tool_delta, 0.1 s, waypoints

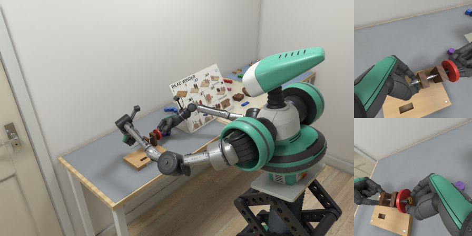R -151 898 1424, -54 43 -72, -65 33 68, 12, tips 15 28 124, 15 66 125, 6 43 74, -10 40 66, -21 39 60. L -239 895 1338, 57 81 14, 65 -34 -68, 3, tips 16 -34 124, 16 -58 126, 7 -45 63, -10 -43 55, -22 -42 51. Base. Camera 1773, -3 50 87, 100 6 0

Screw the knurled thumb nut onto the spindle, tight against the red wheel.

R503501500t499501500i501499500m500500500l500500500 L500500500501499500497t502479492i503521492m500500500r500500500l500500500 B500500500
